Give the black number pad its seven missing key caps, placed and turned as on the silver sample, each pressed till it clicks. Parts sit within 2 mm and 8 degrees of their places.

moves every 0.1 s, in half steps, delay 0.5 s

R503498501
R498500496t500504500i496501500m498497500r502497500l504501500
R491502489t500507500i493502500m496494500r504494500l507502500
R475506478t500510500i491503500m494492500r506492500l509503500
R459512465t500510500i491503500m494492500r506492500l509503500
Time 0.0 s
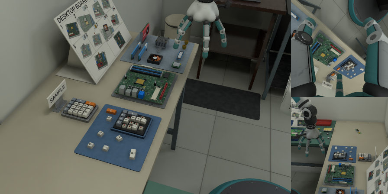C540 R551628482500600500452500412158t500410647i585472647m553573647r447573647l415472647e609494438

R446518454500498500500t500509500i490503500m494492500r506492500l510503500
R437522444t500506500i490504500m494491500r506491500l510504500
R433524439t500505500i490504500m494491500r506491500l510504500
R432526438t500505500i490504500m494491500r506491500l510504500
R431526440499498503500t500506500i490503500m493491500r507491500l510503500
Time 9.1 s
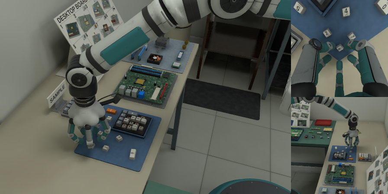C540 R463675407501600500458500409044t500470646i528491646m518524646r483524646l471491646e549558413

R504524498t500504500i496501500m497496500r503496500l504501500
R504518500t500504500i496501500m497496500r503496500l504501500
R503514501t500504500i496501500m498496500l503501500
R503508501t500501500i499500500m500499500r501499500l501500500
Rt500502499i496501498m498497498r502497498l504501498
R503498501t500501500i499500500m499499500r501499500l501500500
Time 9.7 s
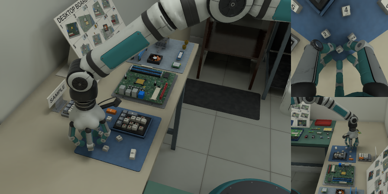C540 R463679407500600500458500409037t500474646i526492646m516522646r485521647l475492646e549561413

Rt500501500i499501500m499499500r501499500l501501500
Rt500501499i498501499m499498499r501498499l502501499
Rt500501501i499501501m499499501r501499501l501500501
Rt500503501i497501501m498497501r502497501l503501501
Rt500503501
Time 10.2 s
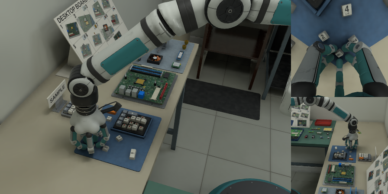C540 R463682407500600500458500409027t500478646i521493646m513518646r488517646l480493646e548564413

Rt500505500i495501500m497496500r503496500l505502500
Rt500502499i498501499m499498499r502498499l502501499
Rt500503499i495502498m497496498r503496498l505501498
Rt500501500i499501500m499499500r501499500l502500500
Ri499500499m499499499r501498499l501500499
Rt500502499i498501499m498498499r502497498l502501499
Rt500503498i496501498m498497498r503496497l503501498
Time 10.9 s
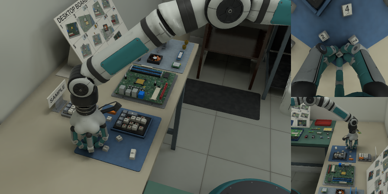C540 R463682407500600500458500409019t500482647i517494647m511514647r490514647l483495647e548564413

Rr502497498l503501499
Rr502497499
hold
hold
R503482501
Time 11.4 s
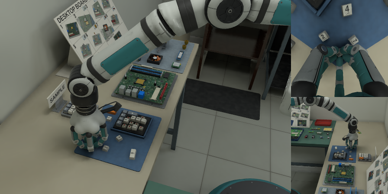C540 R463682407500600500458500409015t500484647i515495646m509512646r492512646l486495646e548564413

R503466501
R506448504
R515446511500498500500
R530460529501496502500
R546482548500494500500
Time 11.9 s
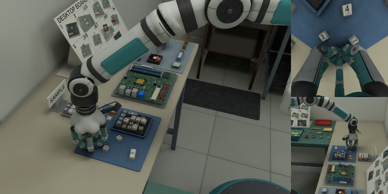C540 R463682407500600500458500409014t500484646i514496646m509512646r492511647l487496646e548564413

R564492569499494498500
R576496581500492500500
R579498584500492500500
R577500580500492500500
R565504566502492499500
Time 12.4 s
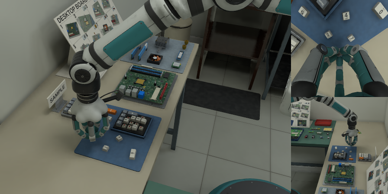C540 R466672409499600500460500408014t500484646i514496646m509512646r492511647l487496646e551552414

R549508549502494499500
R529508527
R513504514
hold
hold
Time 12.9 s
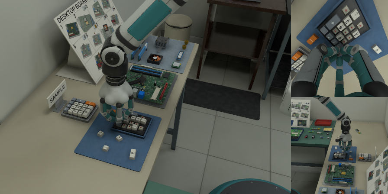C540 R484672430499600500466499406014t500484646i514496646m509512646r492511647l487496646e557537424

hold
R504504498500498500500
R503508497
R503508497
R502506499
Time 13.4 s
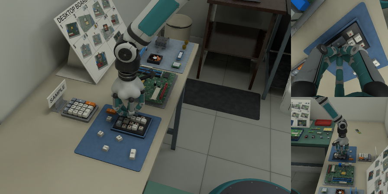C540 R491674437500600500469500405014t500484646i514496646m509512646r492511647l487496646e558534428

R502504499t500503499i498500500m500498500l503500499
R503502501t500502499l502500499
Rt500501500i499500500m500499500r501499500l501500500
R503498501t500499500i500500499m500500499r499500500l499500500
Rm500501499r499501500
Ri501500500l499500500
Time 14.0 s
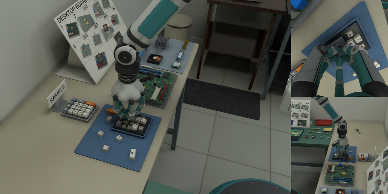C540 R491676436500600500470500405014t500484646i514496646m509512646r492511647l487496646e558535428

Rt500499500i501500500m501502500r499502500l498500500
Rt500497500i503499500m502503500r498503500l497499500
Rt500496500i504499500m503504500r497504500l496499500
Ri504499500r496505500l495498500
Rt500498500m502503501
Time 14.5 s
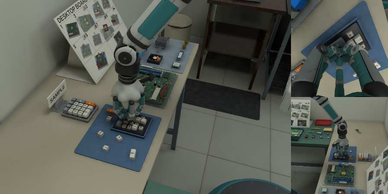C540 R491676436500600500469500405015t500483647i515495646m509512646r491512647l486495646e557536428

Ri502499501l497499501
Rt500499500
hold
hold
R507490497494500492500t500497500i504499500m502503500r498502500l497499500
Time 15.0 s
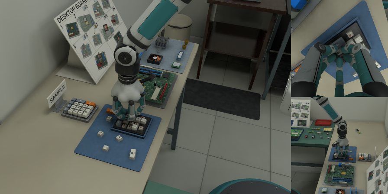C540 R491676436500600500470500405024t500479646i519494646m512516645r489516646l482494646e557536428

R515482494487500484500t500493500i507498500m504506500r496505500l493498500
R520480491482500477500t500490500i510497500m506509500r494508500l490497500
R524484490479500472500t500490500i510497500m506509500r494508500l490497500
R520488491480500474500t500494500
R517494493484500478500r498503500
R511498495490500487500i501499500
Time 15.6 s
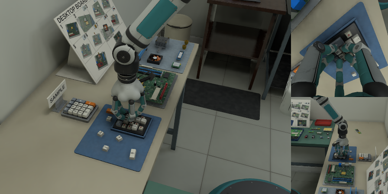C540 R492675436504600498469499405031t500477646i522493647m514518646r486519647l478493647e557536428

R508504499
R504508500
R501510502
R499512503
R502514504
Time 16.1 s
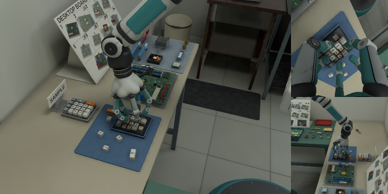C540 R497672433525595482468491406052t500466646i533490647m520528646r480527647l467490647e555542432

R503510501
R504508500499500498500l494498503
Rl493498503
Rl491498504
R506504499t500501500i498501500m500499500r501499500l494498503
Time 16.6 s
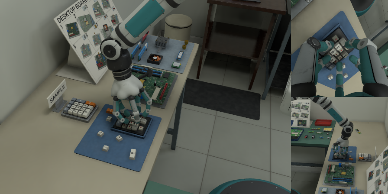C540 R497674433525595481468490406053t500466646i533489647m520528646r480528647l471490645e554545432

R506500498t500504500i496501500m498497500r502497500l498500503
R501494493500500500500
R491486480504500505500t500501500m499499500r501499500l498500502
R477480462507500510500t500503499i496502499m498497499r503496499l502501500
R459482439511502515500i496502499m498497499l503501499
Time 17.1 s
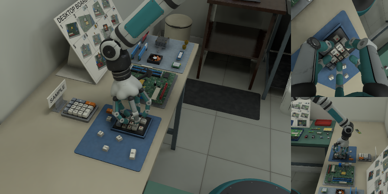C540 R496675433525595481468490406053t500466646i533489647m520528646r480528647l472491644e554545432

R446490425515502520500
R440496415516502523500t500499501i501499501m501501501r500501501l499500501
R441500417516502523500i503499501m501501501r499502501
R451506432512502519500
R466510449508502514500r499501500
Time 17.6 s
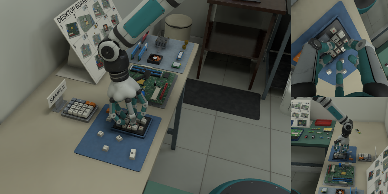C540 R492672427521597485468492405044t500470646i528491646m518525646r482524646l472491646e554543429

R481510471506500508500
R492506486502500506500
hold
R503500501
hold
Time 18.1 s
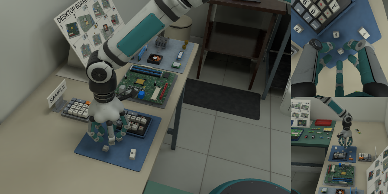C540 R477673407503600498467499405044t500470647i528491647m518525646r483524647l472491647e553544414

hold
R503508501t500504500i496501500m498498500r502497500l504501500
R504520500t500505500i495502500m496495500r503496500l505502500
R504526498t500505500i495502500m497496500r503496500l506502500
R502524499t500505500i494502500m497496500r503496500l506502500
R503520501t500505500m497496500r503496500
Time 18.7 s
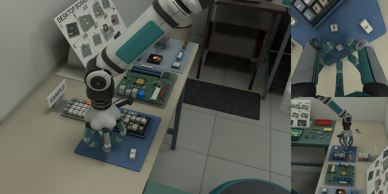C540 R475675404500600500467500406044t500470647i529491647m518525646r482524647l472491647e553546411

R503514501t500502499i497501498m499498499r502498499l503501498
R503506501t500503498i495501497m497496498r503496498l505502497
R503504501t500501500i499500500m499498500r501499500l501500500
Rt500503499i497501499m498498499r502497499l503501499
Rt500499501i502499501m501501501r499501501l498499501
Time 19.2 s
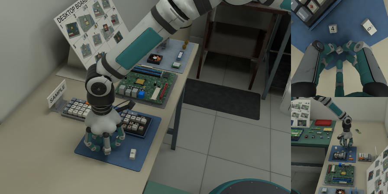C540 R475680404500600500467500406034t500476647i524493647m515520646r485520647l477493647e552550411

Rt500502501i498501501m499499501r501498501l502501501
Rt500503501i498501501m499498501r502497501l502501501
Rt500504500m498497500l504501500
Rt500505500i495501500m497496500r503496500l504501500
Rt500502499i497501499m498498499r502497498l503501499
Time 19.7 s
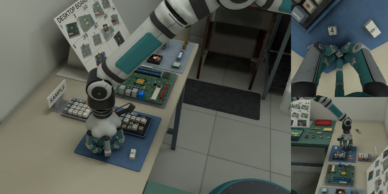C540 R475683404500600500467500406025t500480646i519494646m512517646r488517646l482494646e551552411

Rt500503499i496501498m498497498r503496498l504501498
Rt500503499i496501498m498497498r503496498l504501498
Rt500503499
hold
Rr502497498
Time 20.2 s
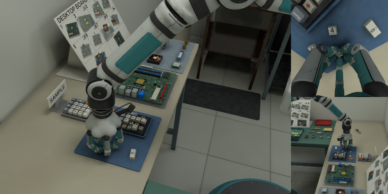C540 R475683404500600500467500406018t500484647i516495647m510514646r490513647l485495646e551552411

hold
hold
R502482499
R503466501
R503450501500506500500
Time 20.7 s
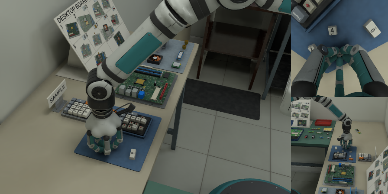C540 R475683404500600500467500406014t500485647i515495646m509513646r492512647l487496646e551552411

R506446504500512500500
R508460508500528500500
R510482513500548500500
R512494519500568500500
R515498524500580500500
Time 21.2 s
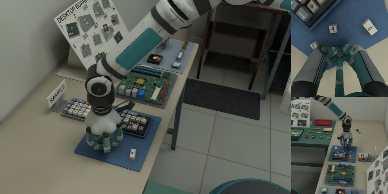C540 R475678404500600500467500406014t500485647i515495646m509513646r492512646l487496646e552549411

R515498526500586500500
R516496523500590500500
R516498523500590500500
R517498525500590500500
R517498525500590500500
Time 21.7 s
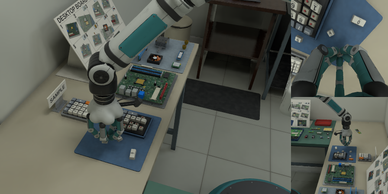C540 R477672407500600500431500428014t500485647i515495646m509513646r492512646l487496646e554542412

R515496524500590500500
R517498525500590500500
R517498525500590500500t500504498m499498500r501497499
R517498525500590500500
R515496524500590500500
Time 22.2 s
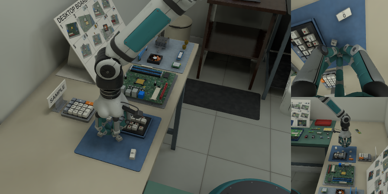C540 R480672414500600500400500502014t500485647i515495646m509513646r492512646l487496646e555539416

R515496526500590500500
R517498525500590500500
R516500523500588500500
R516500522500584500500
R512504519500568500500
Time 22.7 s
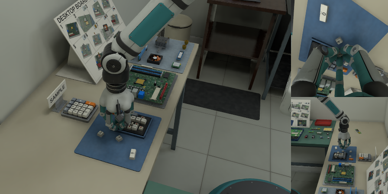C540 R484672420500600500435500576015t500485646i515495646m509513647r491512647l487496646e556537419

R510508513500550500500
R508508508500530500500
R504504505500514500500
R503502503
hold
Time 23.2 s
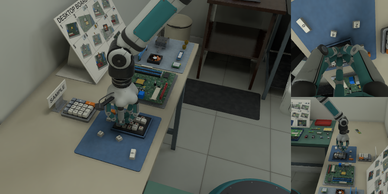C540 R488672427500600500509500600015t500485646i515495646m509513647r491512647l487496646e557535422

hold
hold
R502502499501504502500
R504506498501508502500m498497498r502496498l502500499
R504506500500506500500
